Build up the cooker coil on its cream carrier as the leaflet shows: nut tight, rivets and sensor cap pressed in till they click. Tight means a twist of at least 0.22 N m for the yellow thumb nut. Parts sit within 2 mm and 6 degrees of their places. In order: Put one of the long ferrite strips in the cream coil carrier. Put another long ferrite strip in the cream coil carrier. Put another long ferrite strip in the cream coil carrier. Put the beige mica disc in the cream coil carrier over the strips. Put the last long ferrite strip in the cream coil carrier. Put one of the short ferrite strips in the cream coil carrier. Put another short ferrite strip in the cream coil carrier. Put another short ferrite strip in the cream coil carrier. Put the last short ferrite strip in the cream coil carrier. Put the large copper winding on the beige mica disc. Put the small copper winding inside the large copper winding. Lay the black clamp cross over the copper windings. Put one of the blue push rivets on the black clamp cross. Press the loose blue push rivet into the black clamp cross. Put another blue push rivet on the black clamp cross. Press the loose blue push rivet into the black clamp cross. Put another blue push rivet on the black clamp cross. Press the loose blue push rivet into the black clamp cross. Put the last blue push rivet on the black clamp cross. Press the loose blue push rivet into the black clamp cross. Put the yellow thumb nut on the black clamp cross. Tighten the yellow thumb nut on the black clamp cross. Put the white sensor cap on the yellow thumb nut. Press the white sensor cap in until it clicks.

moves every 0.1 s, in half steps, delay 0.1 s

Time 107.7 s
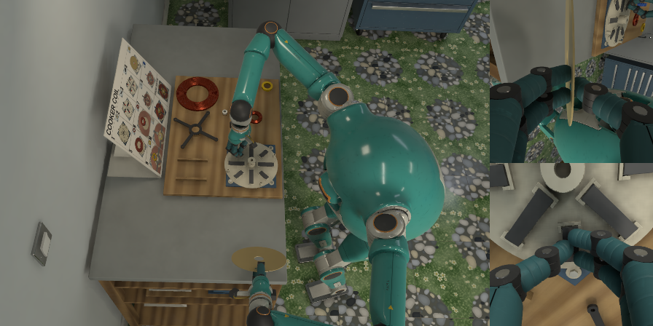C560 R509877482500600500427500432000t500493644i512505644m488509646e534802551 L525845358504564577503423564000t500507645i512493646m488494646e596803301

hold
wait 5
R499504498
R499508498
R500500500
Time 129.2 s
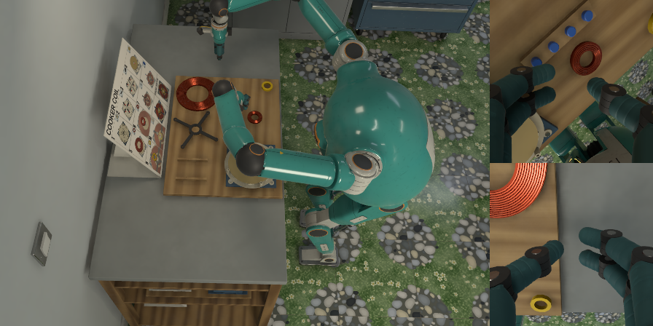C560 R490857580500600500496500600013t500484645i512515647m488514647e561799606 L511860512527591533558458570028t500523645i512478647m488478646e518796422

R452540491458506500500 L421518529510468493500t500495500i500505500
R440548486458508500500 L403522539509468495500t500499500i500501500m500501500
R438554487458508500500 L393526542510466497500t500493497i500506498m500505498
R442552488457508502500 L390528543512466497500t500498500i500503500m500502500
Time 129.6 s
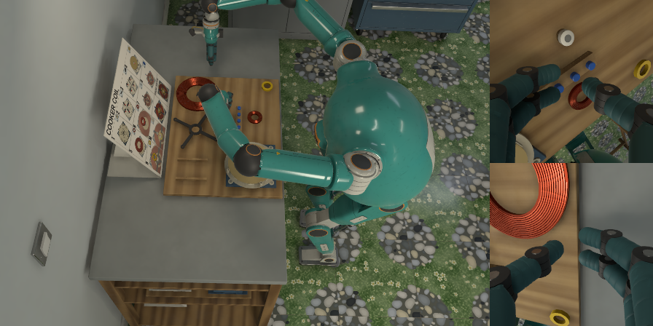C560 R480865578500596471501529596013t500484645i512515647m488514647e555807604 L495864518523587544539451578019t500518645i512482647m488483646e516803427

R458544493457508502500 L393530542512466497500t500493498i500505499m500505499
R477536498461508503500 L407536538510466499500t500488495i500509497m500509497
R490520501478506502500 L437542527511466501500t500499500i500502500m500501500
R498506501492502502500 L468542513511470501500t500505502i500497501m500498501
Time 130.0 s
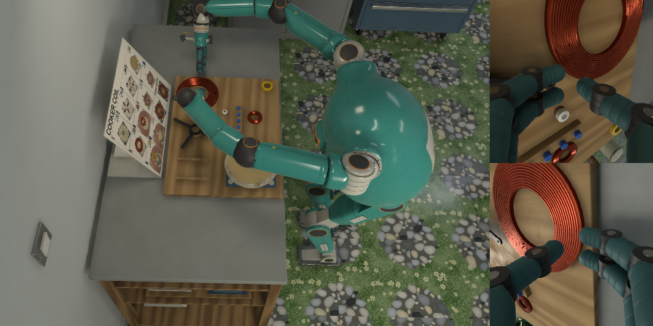C560 R471875575497581442505558581013t500484645i512515647m488514647e547820598 L472870527513582555517443581006t500511643i512488645m488487645e516815441

L488526503508482500500
Lt500505502
L499500502501498502500
hold
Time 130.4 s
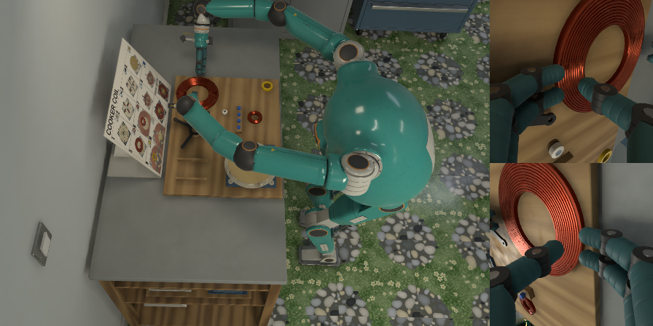C560 R471875575495579439505561579013t500484645i512515647m488514647e547822598 L468876529505579561505439579012t500515645i512486646m488486646e516819440

hold
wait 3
R499500498
hold
hold
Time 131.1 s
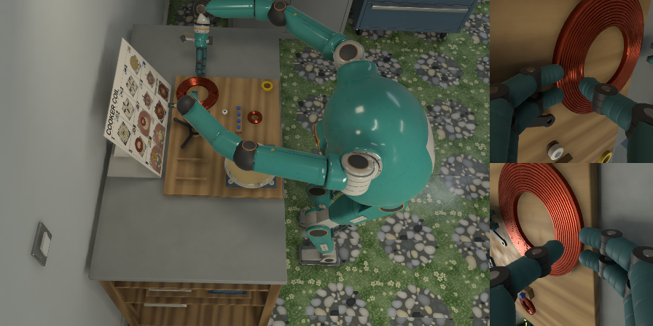C560 R471875575495579439505561579013t500484645i512515647m488514647e547822598 L468876529504579561505439579013t500516645i512485646m488486646e516819440

hold
R500506494 L498506499
R502514487501500498500 L496514499499500498500
R502516491 L496516501
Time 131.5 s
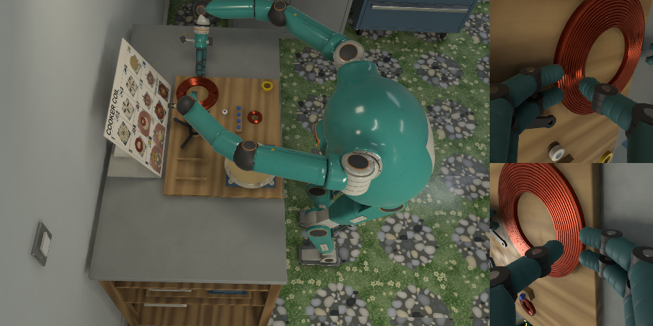C560 R471876574496579439505561579013t500484645i512515647m488514647e547822598 L467877529504579561505439579013t500516645i512485646m488486646e516819440

R499516498 L498514501
R500514500 L500514500
R500510500 L500512500
R500506500
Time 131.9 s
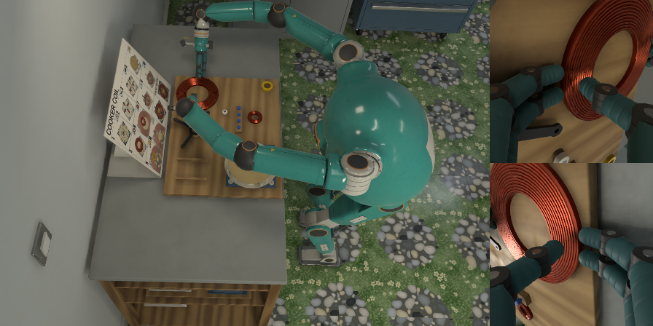C560 R471879573496580440506561579013t500484645i512514647m488514647e547823597 L467880529504579561505439579013t500516645i512486646m488486646e516821441

Rm500501500 Li500499501m500499501
R500504500
Ri500502500 Li500498501m500498501
R499504498 L501504502
R499502490m500503501 L501502510i500497501m500497501
R499502484i500503501 L501502518i500497502
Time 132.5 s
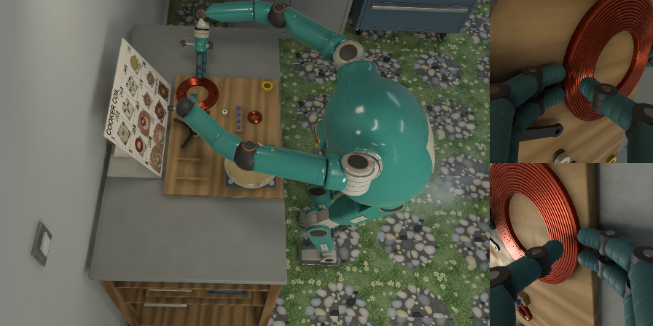C560 R471880573496580440506560579012t500484645i512514646m488514646e547823597 L467880529504579561505439579012t500516645i512486646m488486646e516822441

R499500482 L502502520500500500500m500497501
R499502482 L502502520i500498501
R498504480i500499501 L502504520
R498504480 L502506520m500503500
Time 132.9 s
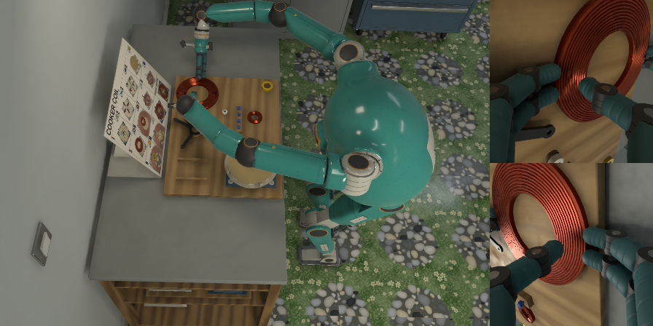C560 R471879571495580441506560580017t500484645i512519647m488518647e547823598 L467879531504580560504440580018t500516645i512482648m488480647e517821444

R498504480i500496500m500497499 L502506520m500505500
R498506480i500494500 L502506520i500504499m500507500
Ri500492500m500494499 Li500505499m500508500
Ri500491499m500493498 Li500507498m500510499
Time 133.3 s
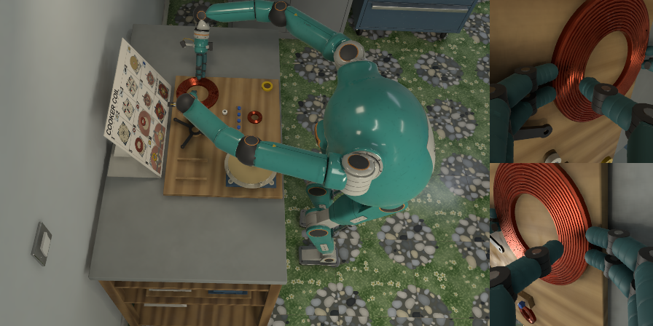C560 R471878571495581441507559581019t500484645i512521648m488520648e547822598 L467879532504581559504441581020t500516645i512480648m488478648e517821446

Ri500489498m500492498 Li500508498m500511499
Ri500489498m500491498 Li500509498m500513498
R498506480i500488498m500491498 Li500509498m500514498
R498504480i500487497m500490497 L502504520i500510497
R498500480494496500500i500486497m500490497 L502500522m500515497
R498496480i500485496m500489497 L502496522i500510497m500516497
R498490478i500484496m500488497 L504492522i500511497m500517496
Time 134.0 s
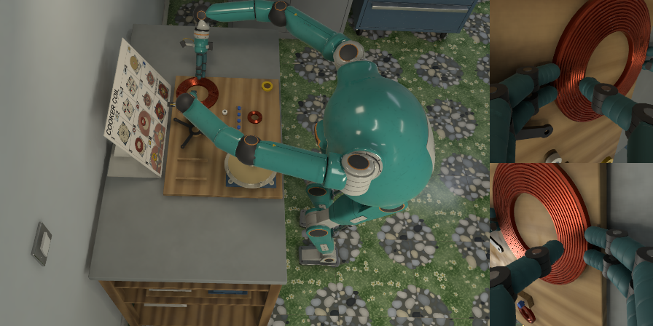C560 R471878571496581441506559581018t500484645i512520648m488519648e547822598 L467879531504581559504441581018t500516645i512482648m488479648e517821446

R498486478i500483495m500487496 L506486519i500512496m500518495
R500478477i500481494 L508478519m500520494
R502462472m500485495 L510462514i500513495m500521493
R504450465i500479493 L516450506506500500500i500514495m500522492
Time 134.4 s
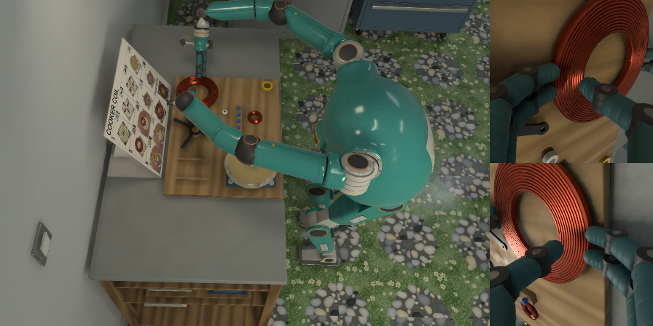C560 R471875571496581441507559581019t500484645i512521649m488519648e548821599 L466876532504581559504441581019t500516645i512481648m488479649e517820446

R518454447494496500500i500478492m500484494 L528454488m500523491
R529466429i500478492m500484494 L542464471506498500500i500514495m500523491
R535476419i500477491m500484494 L549476463i500514495m500523490
R538482416492494502500m500484494 L551482460506500498500i500514495m500524490
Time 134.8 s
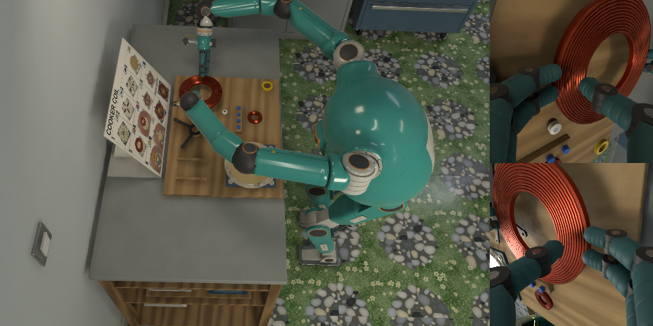C560 R475868563496581442506558581017t500484645i512519648m488517647e552816602 L472868523502581559503441581017t500516645i512483647m488481648e515812433

R539488413492494500500i500477491m500484494e516486512 L549486461506500498500m500524490
R539490413i500477490m500484494 L549488461
R541492413494494500500i500476490 L549490461506500500500m500525489
R541494413m500483494 L549490463506498500500i500514495e517476437
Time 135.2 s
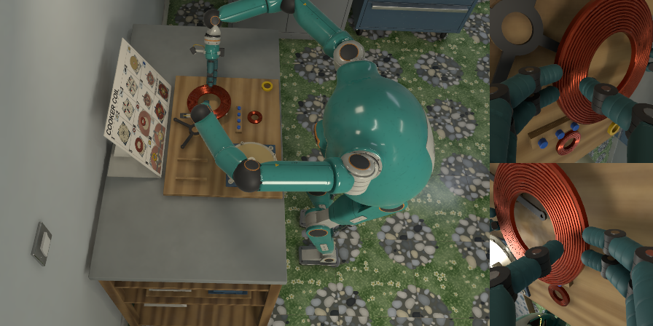C560 R484866550497581442505558581015t500484645i512518647m488516646e556813606 L481867510502581558502442581016t500516645i512484646m488482648e516806414

R539494413492496500500i500476490 L548490463m500526488e519476442
R541494413492496500500 L548490463
R541494413492494500500 L548492463508500498500m500526488
R541494413i500476490 L546490464i500514496m500527488
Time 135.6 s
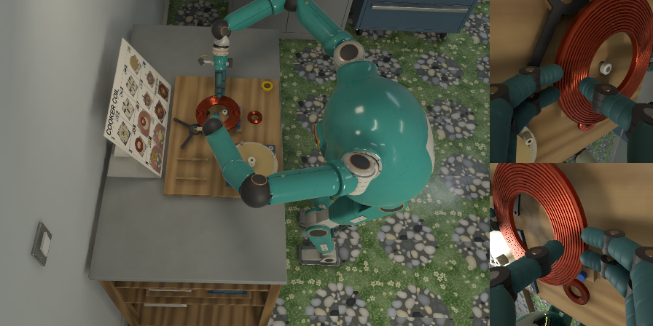C560 R492866537498581442503558581015t500484645i512517647m488516646e558812607 L490867497501581558501442581016t500516645i512484646m488482647e521800400

R543496412i500475489 L546492464506500500500m500527487
R543496412492496500500 L546490464
R543494412e480492483 L546490464507498502500m500528487
R543494412492494500500i500474489e478494481 L546492464i500515496
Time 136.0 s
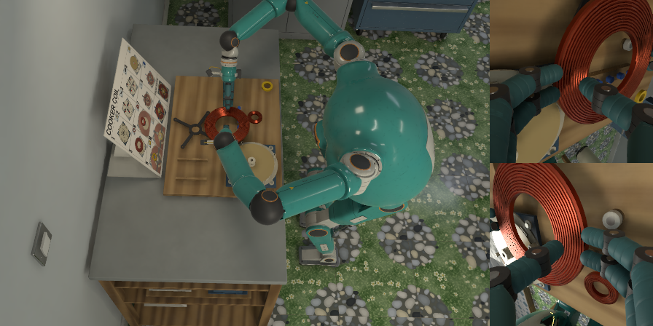C560 R501867522499581442502558581015t500484645i512517647m488516646e557810606 L500867482500582558499442582016t500516645i512484646m488482647e530797383

R544494414m500483495 L544490464508500500500m500529486
R546496414i500474488 L544494464508500500500
R543492412492496500500i500473488 L544492464
R543496412 L546494464508500500500i500515495m500530485e547494455
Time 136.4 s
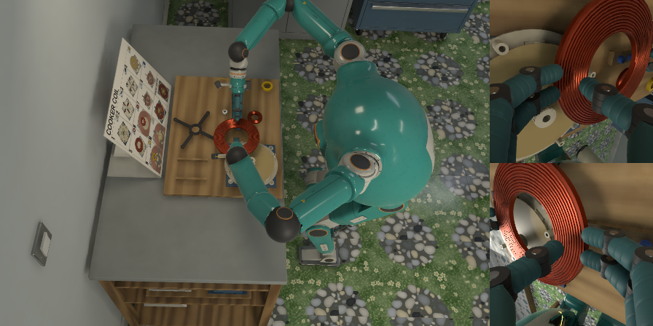C560 R508866511500581442501558581015t500484645i512517647m488516647e554809604 L508867470499581558498442581016t500516645i512484647m488482647e537796373

R543496412492496500500 L543494462e550498456
R544496414492496500500i500472487 L542496465507498502500m500531485
R542498415492496500500 L542500465m500531484
R540506417492496500500 L540506467m500532484
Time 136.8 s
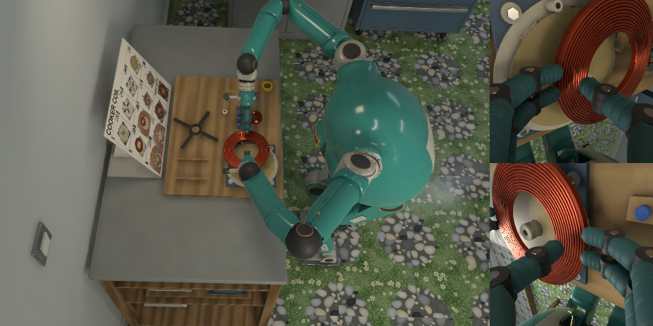C560 R517867497502582442499558582015t500484645i512517647m488516647e549808599 L517868457498582558497442581016t500516645i512484647m488482647e550796362

R529518435i500471486 L529518485508500500500
R516528456490496501500m500482494 L516530504i500516494
R507520469i500470486 L506520519m500533483
L502504522
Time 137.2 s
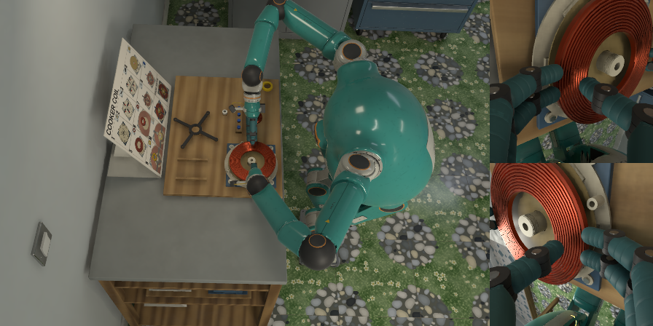C560 R521873490503582442498558582015t500484645i512517647m488516647e544810594 L522873450498581558496442581015t500516645i512485647m488483647e559798356

R505494474
Ri500470485 Lm500533483
Ri500469485 Lm500533483
R503492474 L499494525509500502500m500534483
R501484475493498504500 L497488526509500504500
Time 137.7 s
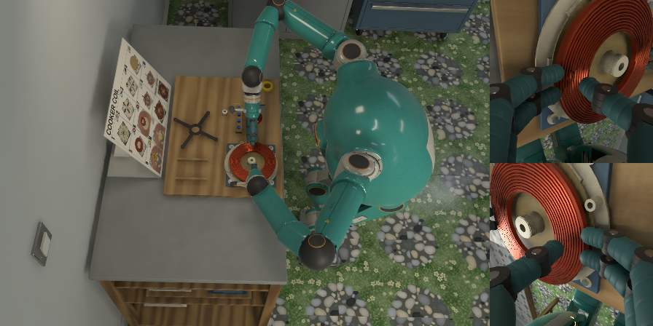C560 R521873490503582442498558582015t500484645i512517647m488515647e544811594 L522873449498582558496442581015t500516645i512485646m488483647e559798356

R498478473495498506500m500482493 L495486526512500507500m500534482
R500482473499498502500i500469484 L497492526516500504500i500514495m500534482
R502488470500498500500 L499502525516500499500
R504496472i500468484 L498504523
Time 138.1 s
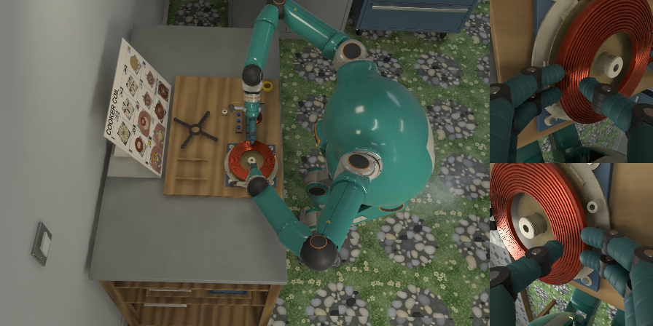C560 R520871491502584445497555584014t500484645i512516647m488515647e543808593 L522872450497580560496440580014t500516645i512486646m488484647e560799355

R504500472 L499502525m500535482
R504500472m500483494 L499498525
R502498470 L498494521
R501496468i500468484
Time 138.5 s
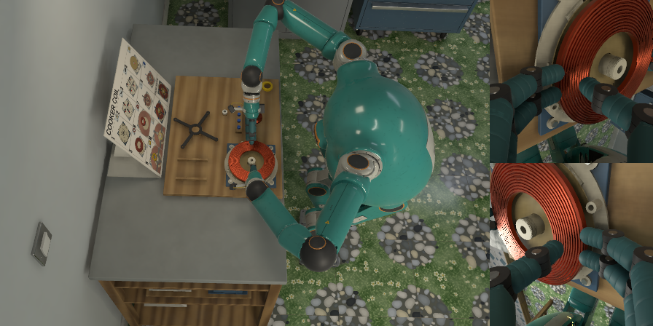C560 R520871490502585447497553585014t500484645i512516647m488514646e542808591 L522874449497579562496438578014t500516645i512486646m488484647e560799355

R503496468m500484494 L498494521m500535481
R504500472486498502500 L499494525505502503500i500513496m500536481
R505504476483498505500 L500492529502502506500
R506506477483498505500 L501492531500500506500
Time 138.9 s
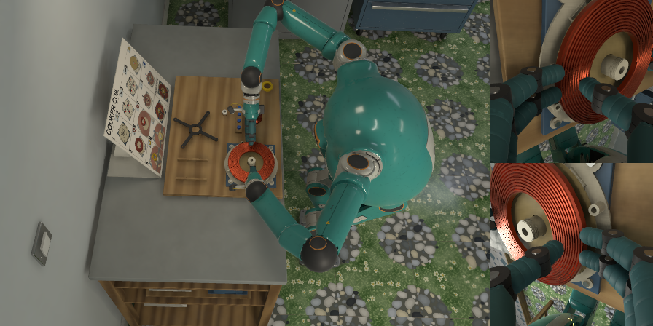C560 R520872490502584446497554584014t500484645i512516647m488514646e542809591 L521874449497579561496439579014t500516645i512486646m488484647e560799355

R508506477482498503500 L500494529502500506500
R505504476m500485494 L502498527
R505502476 L501502525i500512496
R503498476 L500500523
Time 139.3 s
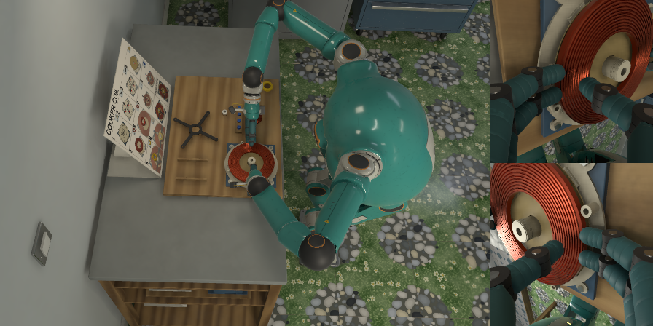C560 R520875491500581442496558581013t500484645i512516647m488514646e544812594 L521875449495582558497442582013t500516645i512486646m488484647e559799356

R503496476m500486495 L500498523i500511496
R504494478 L500496521507500502500
Li500509497
R506494477i500469484 L499494519m500533482
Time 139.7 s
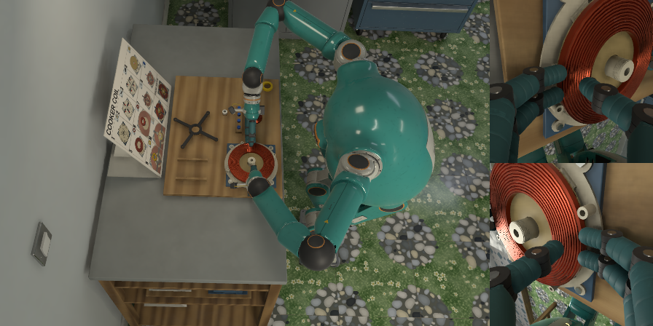C560 R520875491500581442496558581012t500484645i512514646m488513646e544812595 L522875449495582558497442582012t500516645i512488646m488486646e559799355

R504494478m500488496e494498493 Li500507497
R504494478m500490496 Li500506498m500532483
R504494478i500472485m500491497 Li500505498
Rm500492497 Lm500531483
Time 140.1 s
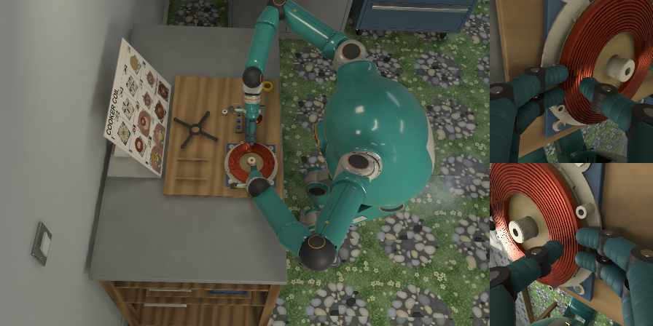C560 R520875491500581441496559581010t500484645i512512646m488511645e544811595 L522875449495582558497442582011t500516645i512489645m488487646e559799355

R504494478i500473486m500493498 Li500504498
Rm500494498 Li500503499m500531484
Ri500474487m500495498 Li500502499m500530484
Li500502500
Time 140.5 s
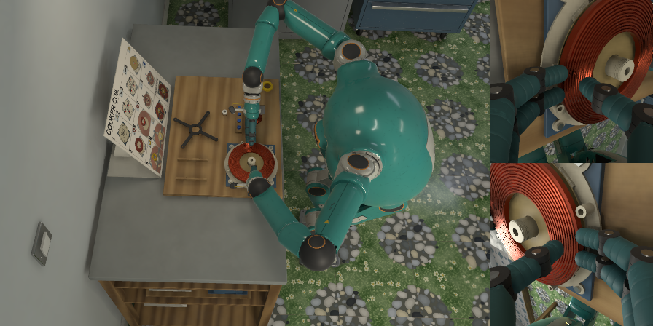C560 R520875491500581441496559581010t500484645i512512646m488511645e545811595 L522875449495582558498442582011t500516645i512489645m488487646e559799355

Rt500497500i500478488m500500499 L499496519t500503500i500498500m500527485
Ri500479489m500501499 Li500497500m500526486
R504496478t500497500i500480489m500502500 L497496518i500496500m500525486
R503496482i500479490m500502500 Li500495500
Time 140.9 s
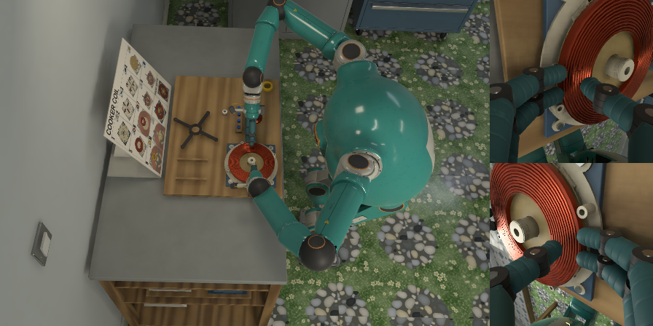C560 R520875491500581441496559581014t500482645i512514646m488513645e544811595 L522875449495581558498442581014t500518645i512487645m488486646e559799355

Ri500478490m500502500 L498496513i500496501m500525487
R502496487i500478490m500502500 Lm500524488
Rm500502501 L499496511m500522489
R503496489i500478491m500502501 Lm500521490
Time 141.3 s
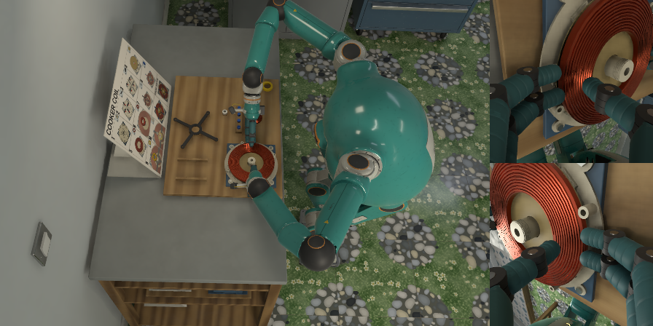C560 R520875491500580440496560580018t500481645i512516646m488515645e544812595 L522875449495581558498441581017t500519645i512483646m488487645e559799355

Ri500479491m500502501 L498496509m500520491
R503494489 Lm500519492
Lm500518492
Ri500480492 Lm500516493
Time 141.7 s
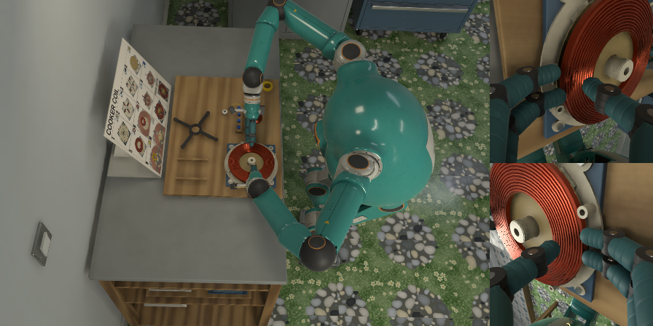C560 R520875491500580440496560580019t500481645i512516646m488517646e545812595 L522875449495581559498441581016t500519645i512482646m488488644e559799355

Lm500515494
Ri500481492 Lm500514495
Rt500497500i500484493m500503500 Lt500503500i500497500m500510496
Ri500485493 L500498506m500510496
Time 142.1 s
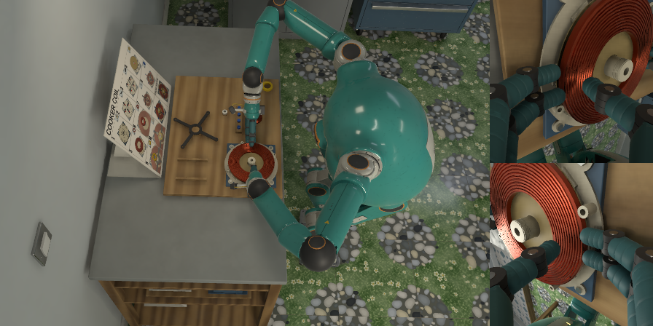C560 R520875491500580440496560580019t500481645i512516646m488518646e545812595 L521875449495581559498441581017t500519645i512482646m488487645e559800355

R502496491i500486494m500503500 L499498504i500497500m500509496
R500496494i500488495 L499496502m500509496
R499496498i500490496 L500496500m500508497
R501496502498500501500i500492497 L501496496m500507497
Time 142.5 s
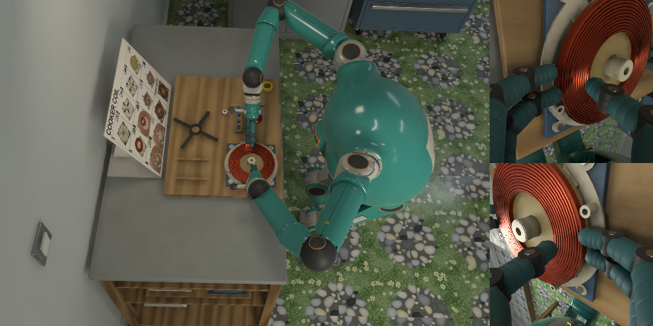C560 R520875490500580439495561579022t500478645i512514645m488521646e545812595 L521875449495580559498440580022t500522645i512479646m488485645e560800355

R502494506i500494498 L500494494m500505498
R499492511i500506502 L499492490m500501499
R498488515i500512504 L500488487m500492503
R499478517i500513504 L500476485m500489503
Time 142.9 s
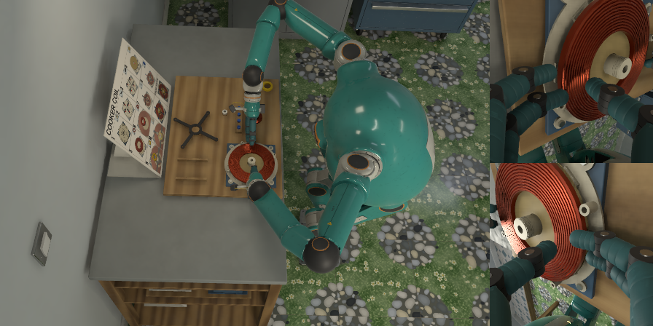C560 R520874492500579439495561579020t500478645i512510643m488521646e547811597 L521874447494580560498440580020t500522645i512479646m488490643e563799353

R500470515 L502468485m500490503
R500478508 L502478491
R501492502
hold
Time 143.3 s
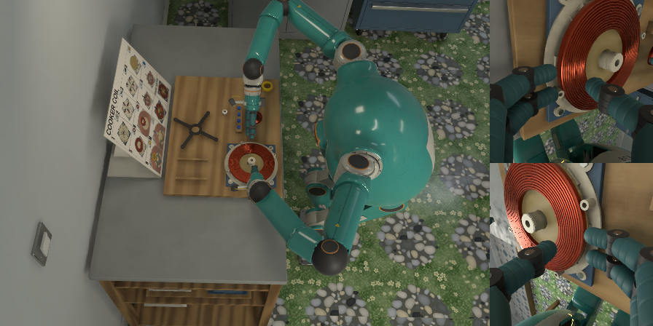C560 R520869495500579439495561579025t500478645i512520646m488521646e549809599 L522869445494580560498440580025t500522645i512479646m488480646e567798352

hold
R499502511511472503500t500495500i500505500m500505500 L487492477485500498500
R499502525524444505500t500487500i500514500m500513500 L471482450472500496500
R500500535527434507500t500486500i500515500m500514500 L456472427466500497500
